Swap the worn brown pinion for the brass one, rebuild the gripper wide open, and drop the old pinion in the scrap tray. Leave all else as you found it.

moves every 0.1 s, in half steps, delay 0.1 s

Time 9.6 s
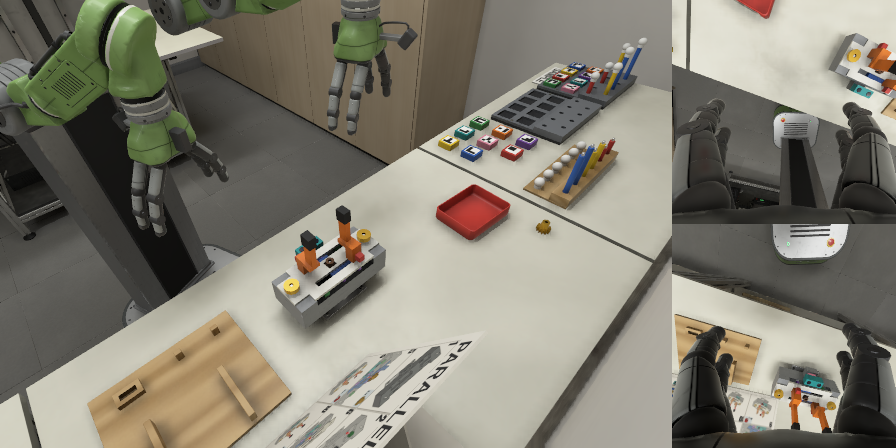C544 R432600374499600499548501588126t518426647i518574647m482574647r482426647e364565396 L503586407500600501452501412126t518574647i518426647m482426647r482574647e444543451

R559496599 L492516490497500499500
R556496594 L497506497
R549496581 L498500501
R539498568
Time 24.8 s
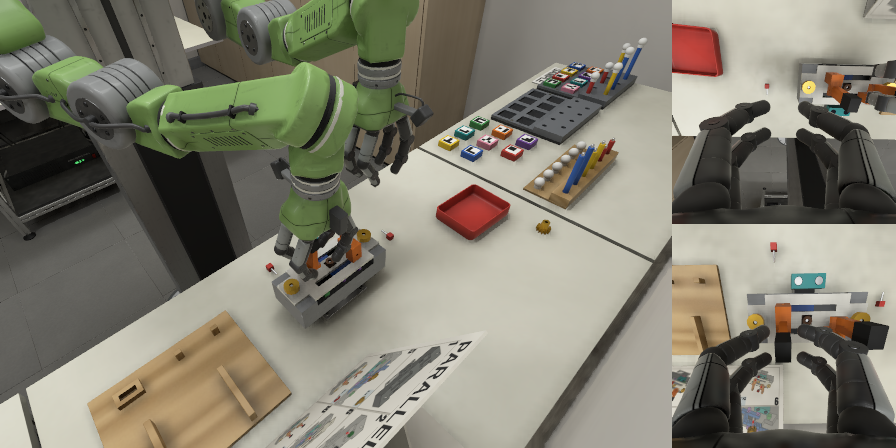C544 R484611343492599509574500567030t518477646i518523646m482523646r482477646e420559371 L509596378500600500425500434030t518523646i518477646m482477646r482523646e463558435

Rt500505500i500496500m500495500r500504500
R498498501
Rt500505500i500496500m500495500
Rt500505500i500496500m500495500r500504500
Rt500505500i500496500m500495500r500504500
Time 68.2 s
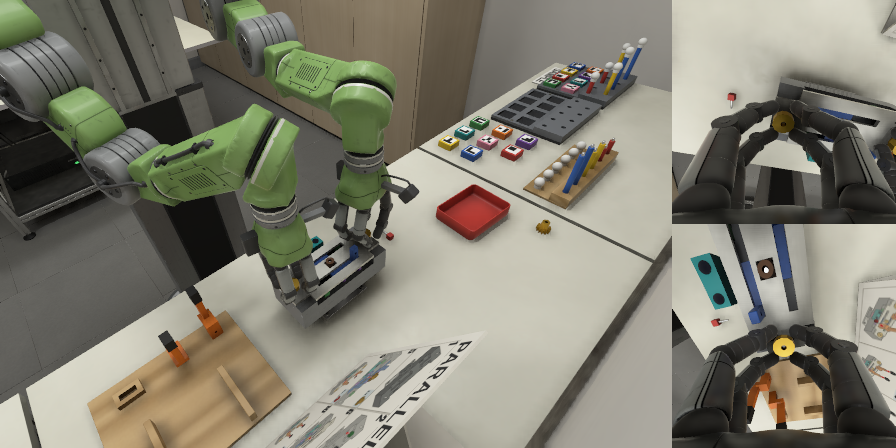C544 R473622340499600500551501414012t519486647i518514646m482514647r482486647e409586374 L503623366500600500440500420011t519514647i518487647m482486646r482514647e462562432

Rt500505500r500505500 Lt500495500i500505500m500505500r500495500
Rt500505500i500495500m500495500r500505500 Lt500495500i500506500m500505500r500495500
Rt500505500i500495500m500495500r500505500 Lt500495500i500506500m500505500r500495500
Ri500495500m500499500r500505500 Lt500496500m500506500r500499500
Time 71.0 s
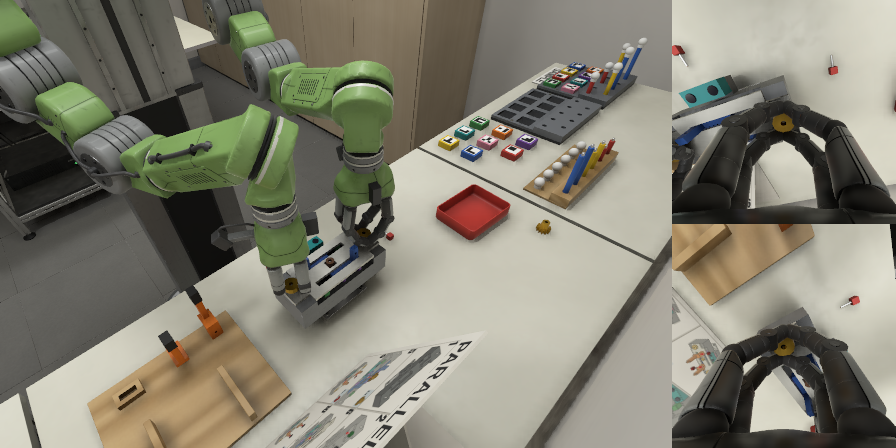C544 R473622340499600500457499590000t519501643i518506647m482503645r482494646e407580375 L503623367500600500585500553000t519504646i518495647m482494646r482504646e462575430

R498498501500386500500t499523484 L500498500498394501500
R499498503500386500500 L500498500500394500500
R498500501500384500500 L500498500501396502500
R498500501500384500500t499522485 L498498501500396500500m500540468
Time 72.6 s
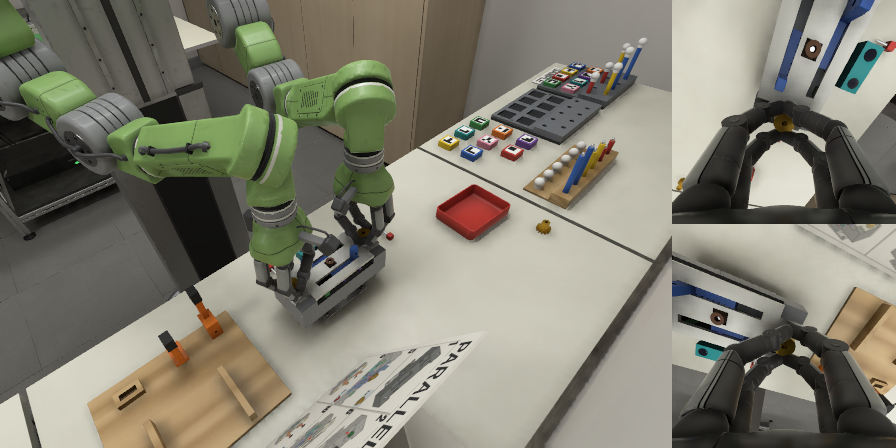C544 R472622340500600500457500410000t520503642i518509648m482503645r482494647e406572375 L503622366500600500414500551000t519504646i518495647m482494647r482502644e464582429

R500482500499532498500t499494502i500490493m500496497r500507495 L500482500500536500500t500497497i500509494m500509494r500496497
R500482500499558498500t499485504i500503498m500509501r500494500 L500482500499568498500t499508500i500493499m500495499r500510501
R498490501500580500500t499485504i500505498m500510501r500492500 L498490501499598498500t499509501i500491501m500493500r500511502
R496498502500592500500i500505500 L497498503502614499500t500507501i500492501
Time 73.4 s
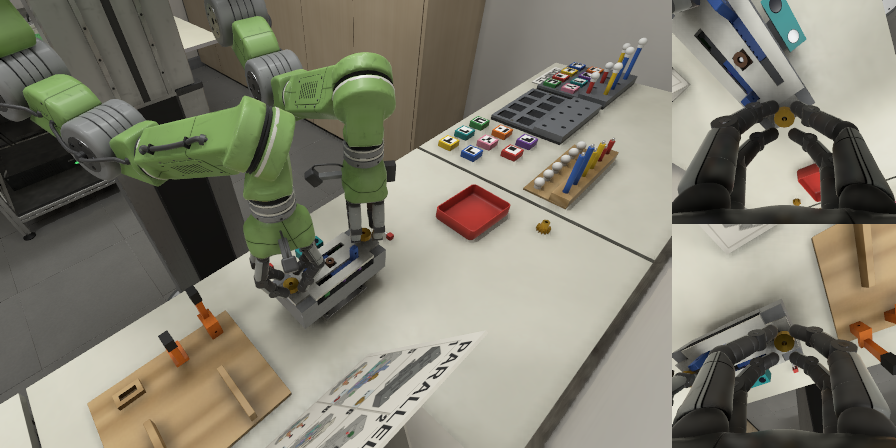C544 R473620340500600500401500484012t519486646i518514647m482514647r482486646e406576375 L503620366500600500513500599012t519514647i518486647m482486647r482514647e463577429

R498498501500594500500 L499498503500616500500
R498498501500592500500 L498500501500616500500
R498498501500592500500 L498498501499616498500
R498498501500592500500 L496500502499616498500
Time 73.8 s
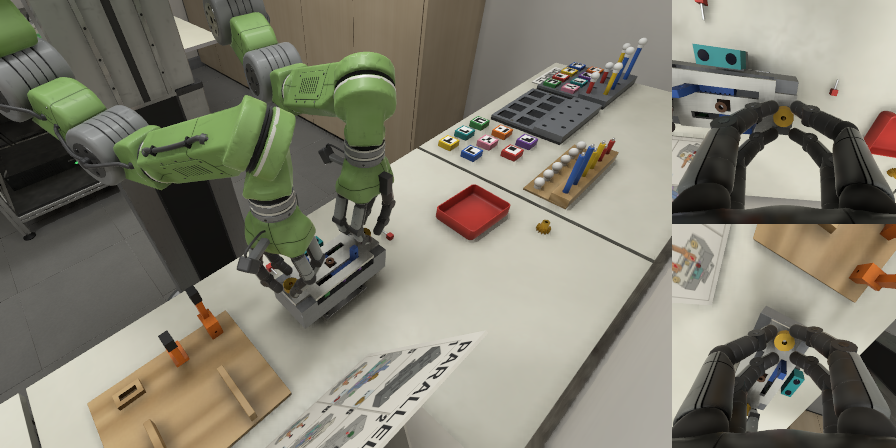C544 R473620340500600500412500548012t519486646i518514647m482514647r482486646e407578375 L503620366500600500581500558012t519514647i518486647m482486647r482514647e463574430

R498498501500594500500 L498498501499616498500
R498500501500594500500 L498498501500616500500
R498500501500594500500 L498498501500616500500
R499498503500592500500 L498498501500616500500
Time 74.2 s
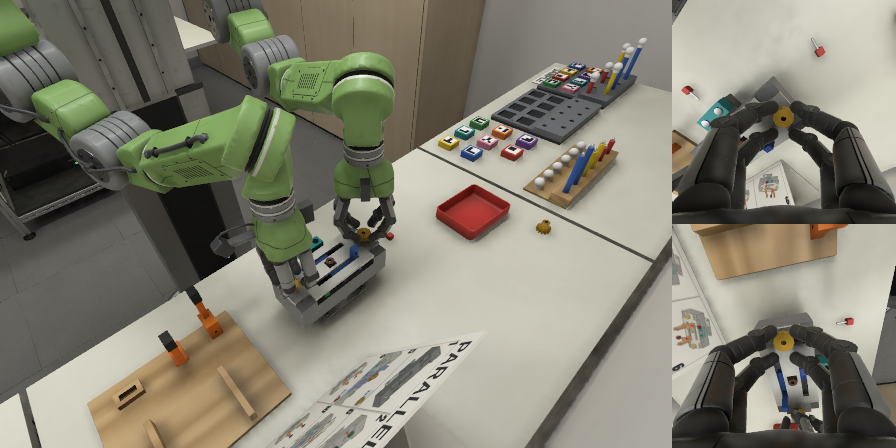C544 R473620340500600500461500592012t519486646i518514647m482514647r482486646e407580374 L503620366500600500598500480012t519514647i518486647m482486647r482514647e462570431

R499498503500592500500 L499498503499616498500
R498498501500594500500e506506498 L499498503499618498500e497466503
R498500501500594500500 L499498503499616498500
R498498501500594500500 L496498502500616500500
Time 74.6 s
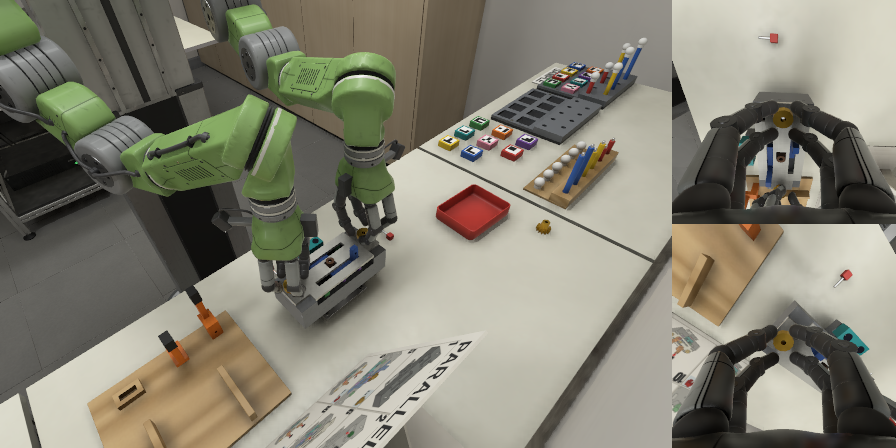C544 R473620340500600500526500597012t519486646i518514647m482514647r482486646e408582374 L503620366500600500551500414012t519514647i518486647m482486647r482514647e462565432

R498500501500592500500 L498500501500616500500
R498498501500592500500 L498498501500616500500
R498500501500590500500 L498500501499610498500
R498506501499572498500 L498508501499586498500
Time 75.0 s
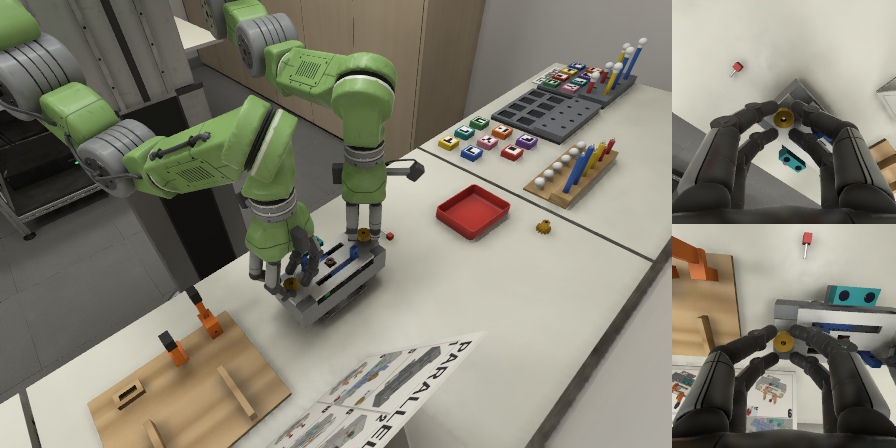C544 R473620340500600500579500561012t519486646i518514647m482514647r482486646e409583374 L503620366500600500472500404012t519514647i518486647m482486647r482514647e462561432

R496514502499550498500 L499514503500556500500
R498510501500526500500 L499512503500528500500
R498504501
hold
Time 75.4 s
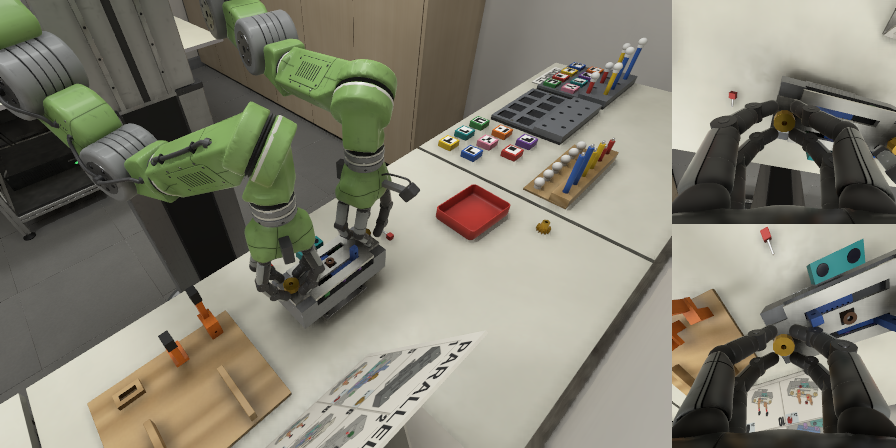C544 R473622339500600500594500533012t519486646i518514647m482514647r482486646e408584374 L503622366500600500440500420012t519514647i518486647m482486647r482514647e462561432

hold
Rt500502500i500497500m500497500r500502500 Lt500497500i500503500m500503500r500497500
Rt500505500i500495500m500495500r500504500 Lt500495500i500505500m500505500r500495500
Ri500495500m500495500r500504500 L498498501t500495500i500505500m500505500r500494500
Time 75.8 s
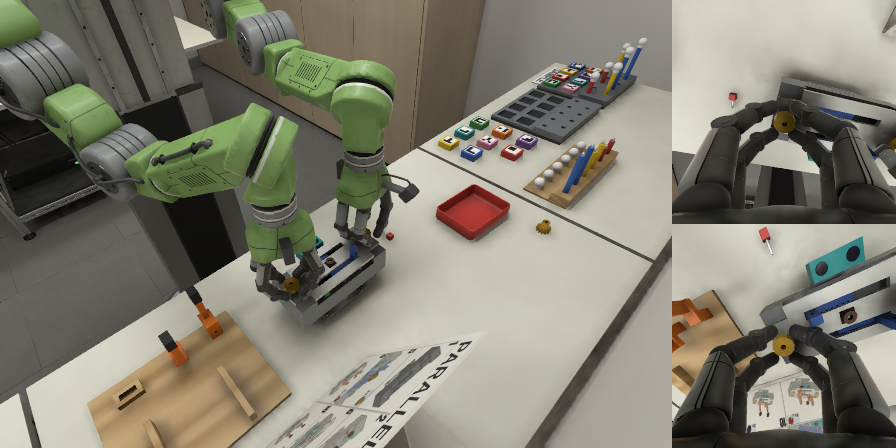C544 R473622340500600500594500533008t519488646i518512647m482512647r482487646e408585374 L503622367500600500440500420007t519511647i518488647m482488647r482512647e462562432

Rt500505500i500495500m500494500r500504500 Lt500495500i500505500m500505500r500494500
Rt500505500i500495500m500494500r500505500 L498498501t500495500i500505500m500506500r500499500
Rt500505500i500495500 Lt500499500i500501500m500502499r500497499
Rr500505500 Lt500491496i500514494m500514493r500484493
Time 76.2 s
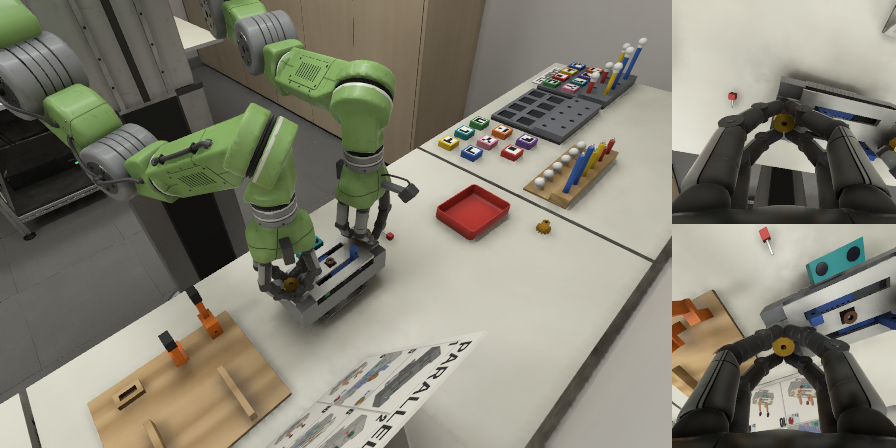C544 R473622340500600500594500533000t519493647i518507647m482507648r482492647e408585374 L503622366500600500440500420000t519507647i518492647m482492647r482509647e462562432

Rt500507497i500489495m500488495r500510496 Lt500483491i500525486m500525486r500472485
Rt500520489i500471483m500471483r500527484 Lt500483491
Rt500529481i500459469m500460469r500539471 Lt500481489i500528483m500525485r500474484
R499498503500494500500t500528481i500461469m500462469r500537471 L500498500500492500500t499478487i500531479m500529481r500470480
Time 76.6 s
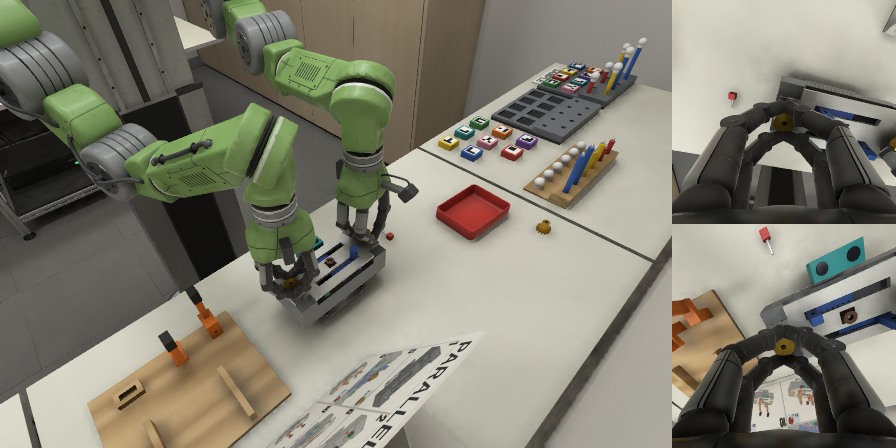C544 R473622340500600500594500533000t519497646i518503646m482502646r482496645e408585374 L503622367500600500440500420000t519505646i518495646m482497645r482503646e461562432

R499498503500464500500t499526483i500463472m500464472r500535474 L500498500500456500500t499475484i500535475m500533477r500466475
R499498503500432500500t499526482i500462471m500463471r500536473 L500498500500414500500t499474483i500536473m500536473r500463471
R498498501500416500500t499521487i500468479m500469479r500530481 L500498500500392500500t500472480i500539468m500539469r500459467
R498498501500412500500t499522486i500467477m500468477r500531479 L500498500500386500500i500540468r500460467
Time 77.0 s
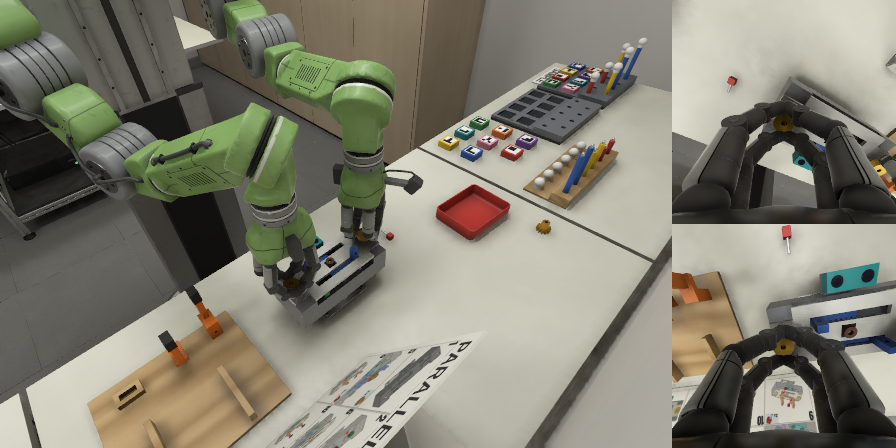C544 R473622340500600500574500567000t519497645i518504646m482502646r482496645e408584374 L503622366500600500485500401000t519503645i518497645m482497645r482503646e462564432

R498498501500410500500t499525483i500463472m500465472r500535474 L500498500500384500500
R498498501500410500500t499527481i500460468m500462469r500538471 L500498500500384500500t499472480
R498498501500412500500t499529480i500458465m500460466r500540468 L500498500500386500500r500459466
R499498503500412500500 L500498500500386500500
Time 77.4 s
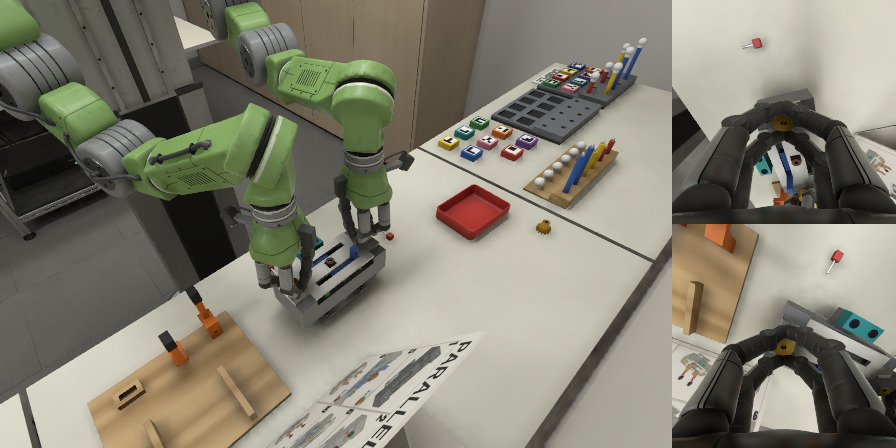C544 R473622340500600500520500598000t519498645i518504647m482502646r482496645e408583374 L503622366500600500561500421000t519503645i518496646m482496645r482504646e462568431

R499498503500412500500 L498498501500386500500m500540468
R499498503500410500500 L498498501500384500500
R499498503500410500500 L498498501500384500500i500540467e503512497
R499498503500412500500t500525482i500457464 L498500501500386500500
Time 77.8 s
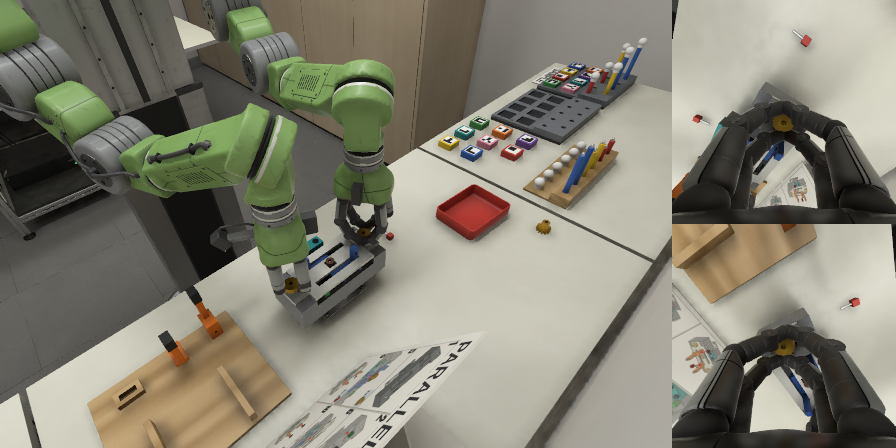C544 R473622340500600500458500591000t519500644i518505647m482503646r482495645e407581375 L503622366500600500599500489000t519502645i518496646m482497645r482503646e462571431

R499498503500412500500 L500500500500388500500
R499500503500412500500t499525482m500459466 L498498501500388500500
R499500503500410500500r500541468 L498498501500386500500
R498500501500410500500 L500500500500386500500m500539469
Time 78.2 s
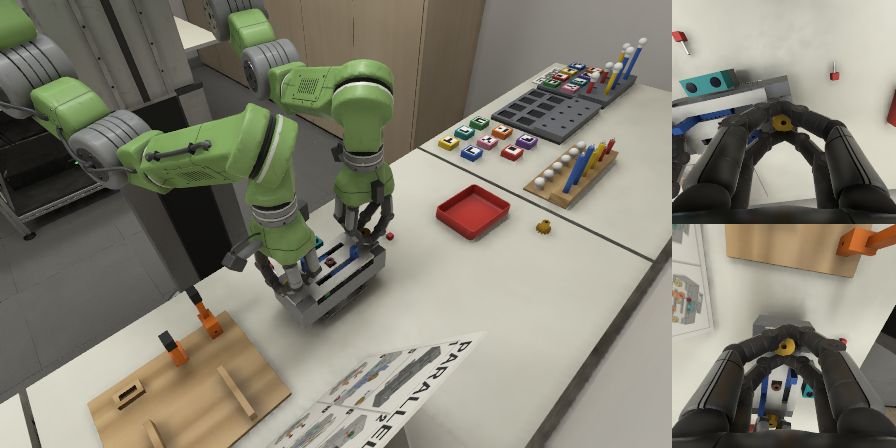C544 R473622340500600500417500556000t519501643i518507648m482503646r482495645e407579375 L503622366500600500583500556000t519502644i518495646m482497645r482504646e462574431

R498500501500412500500t499524483i500455462 L500500500500386500500
R499500503500412500500i500454462 L498498501498386501500
R499498503500410500500 L498498501498388501500i500542466r500457465
R498498501500410500500 L500500500501388502500
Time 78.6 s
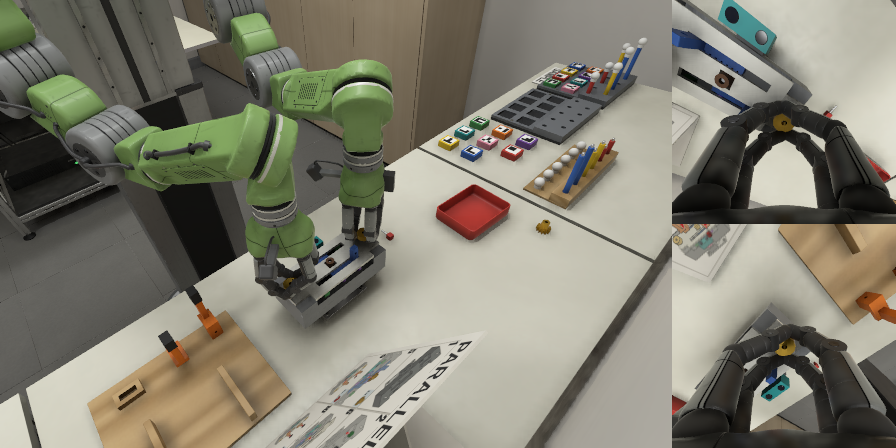C544 R473622340499600500401499488000t519501643i518508648m482503646r482495645e406577375 L503622366500600499507501600000t520502644i518494647m482497645r482506647e463578430

R498498501502412499500 L501500502501388502500i500543465
R498500501500412500500 L499498503500386500500
R498500501499412498500 L498498501500386500500
R498500501499416498500 L498500501500394500500r500457464
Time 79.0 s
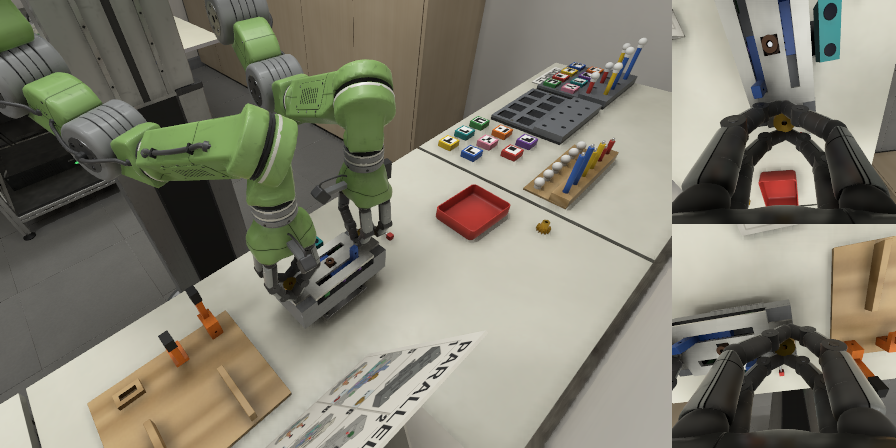C544 R473622340500600500427500432000t519501643i518508648m482503646r482495645e406574375 L503622366500600500434500575000t520502644i518493647m482497645r482506647e463581429

R498500501500446500500 L498500501500432500500
R500498500500478500500 L498500501500472500500
Lt499475483i500541469m500536472r500459468
Rt499522485i500456465m500461469r500539471 Lt499481488i500534477m500530480r500466476
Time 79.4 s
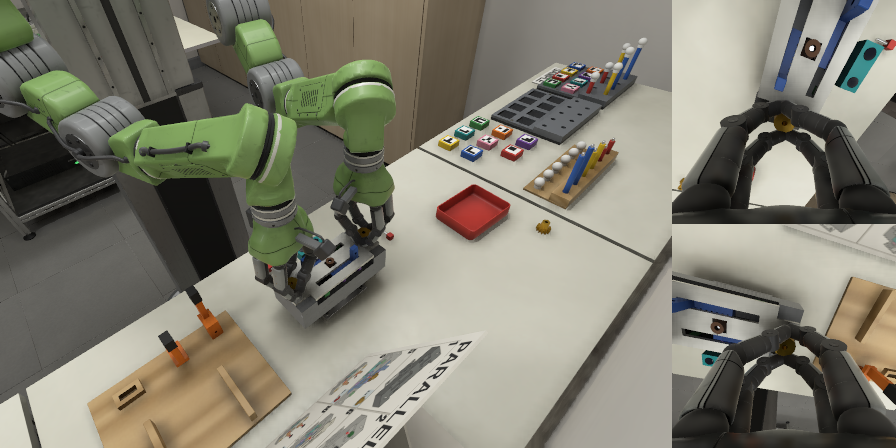C544 R473622340500600500445500416000t519501643i518508648m482503646r482495645e406574375 L503622366500600500414500551000t520502644i518493647m482497645r482506647e464582429

Rt499521486i500457467m500462470r500537473 Lt499480488i500535476r500465476
Rt499513492i500466477m500471480r500529482 Lt499487492i500526483m500522486r500474483
Rt499497500i500487491m500493494r500507495 Lt499501499i500508494m500504497r500492494
Rt499486503i500504497m500509500r500492501 Lt499510502i500494499m500490502r500508500
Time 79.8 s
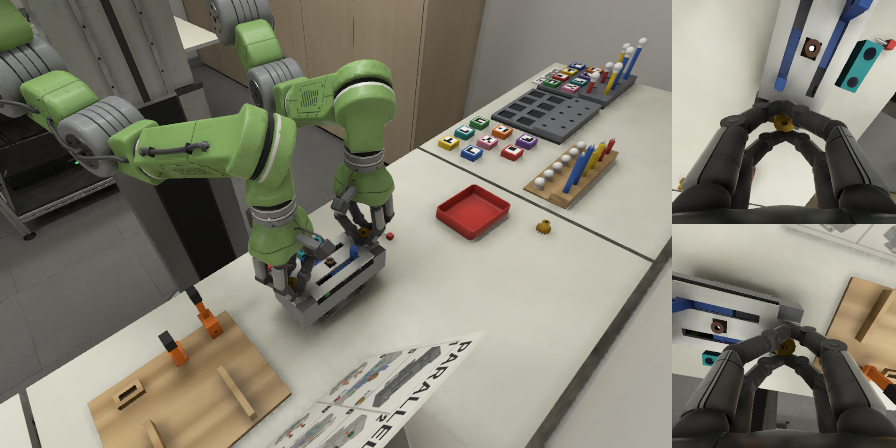C544 R473622340500600500445500416000t519501643i518508648m482503646r482496645e406574376 L503622366500600500414500551000t520503645i518493647m482498644r482505647e464582429

R498500501t499486504i500506499m500511501r500490502 L498498501t499510502i500493500m500489502r500509500
Ri500508501m500511502 Lm500491502
R498498501t500496501m500509502r500494501 Li500496501m500495502
Rm500504501r500498500 Lm500498500
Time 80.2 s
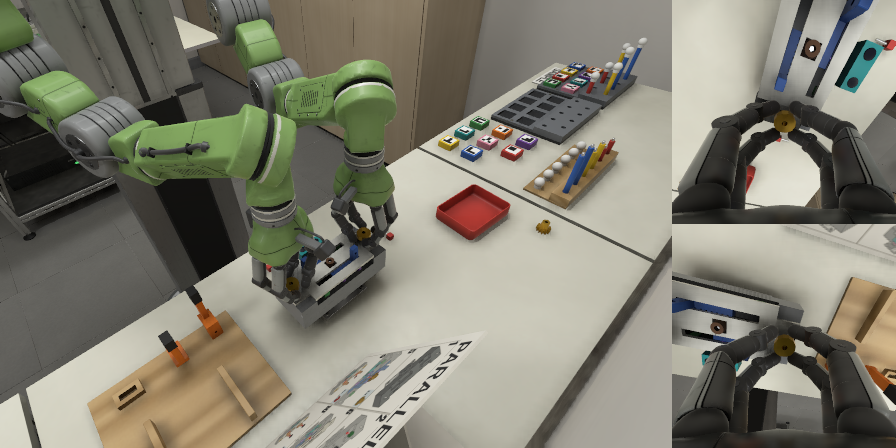C544 R473622340500600500445500416012t518486647i518514647m482514646r482487647e405574376 L503622366500600500414500551010t519513647i518487646m482487646r482514646e464582429

R498496501500502500500m500501500 L498496501500502500500m500499500
R496488502500516500500m500499500 L498488501500516500500
R496482502500534500500 L498482501500534500500
R497486503500558500500 L499486503499566498500
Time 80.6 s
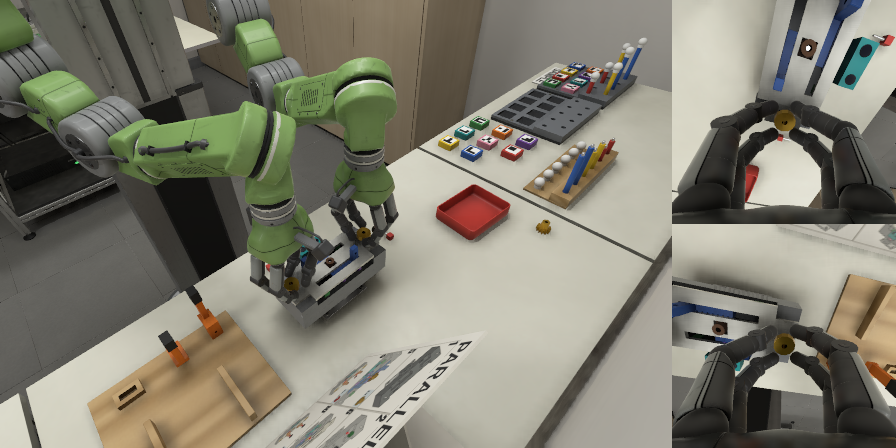C544 R472620340500600500436500423013t518486647i518514647m482514647r482486646e405573376 L503620366500600500421500561011t519514647i518486647m482486646r482514646e464581429

R498492501500578500500 L499492503499594498500
R498498501500588500500 L498498501500608500500
R498498501500590500500 L498498501500610500500
R499500503500590500500 L498500501500610500500
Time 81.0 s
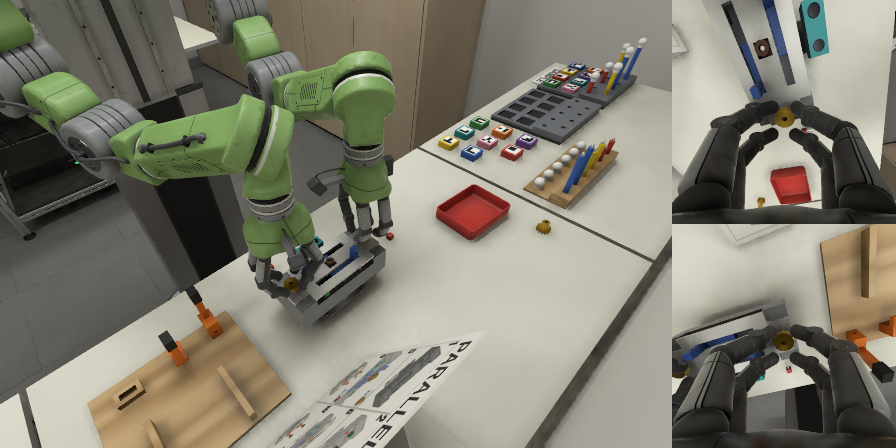C544 R472620340500600500404500471013t518486647i518514647m482514647r482486646e406575375 L503620366500600500479500598011t519514647i518486647m482486646r482514646e463578429

R498498501500590500500 L498498501500610500500
R498498501500590500500 L498498501500612500500
R498500501500590500500 L499498503499612498500
R498500501500590500500 L498498501499610498500
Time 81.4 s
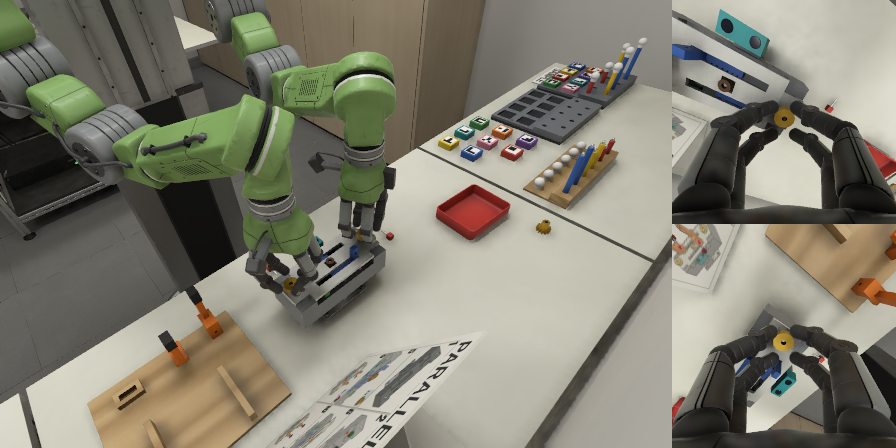C544 R472620340500600500406500535013t518486647i518514647m482514647r482486646e407577375 L503620366500600500555500583011t519514647i518486647m482486646r482514646e463575430

R499498503500588500500e508518494 L498498501500610500500e497470503
R498498501500588500500 L498498501500610500500
R498498501500590500500 L499500503500610500500
R498498501500590500500 L498498501499612498500
